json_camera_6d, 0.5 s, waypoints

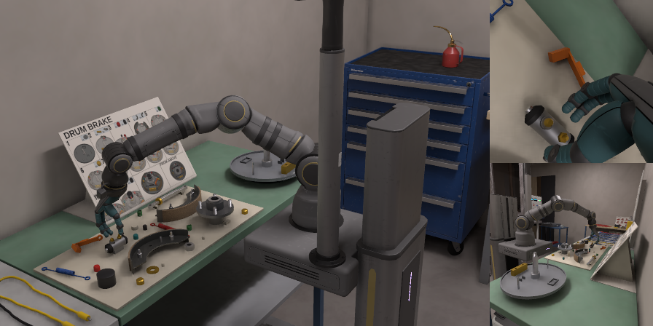R -345 181 1579, 32 93 18, -76 14 64, 39, tips 13 14 105, 21 65 105, 5 65 105. Base. Camera 1689, -3 -92 -38
{"arm": {"position": [-0.345, 0.181, 1.579], "rotation": [-0.567, 0.337, -0.752, -0.759, 0.140, 0.635], "gripper": 0.039, "thumb": [0.013, 0.014, 0.105], "index": [0.021, 0.065, 0.105], "middle": [0.005, 0.065, 0.105]}, "base": [0.000, 0.000, 0.000]}

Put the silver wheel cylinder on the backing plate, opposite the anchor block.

{"arm": {"position": [-0.343, 0.214, 1.593], "rotation": [-0.570, 0.332, -0.751, -0.760, 0.134, 0.636], "gripper": 0.039, "thumb": [0.013, 0.014, 0.105], "index": [0.020, 0.066, 0.105], "middle": [0.005, 0.065, 0.105]}, "base": [0.000, 0.000, 0.000]}
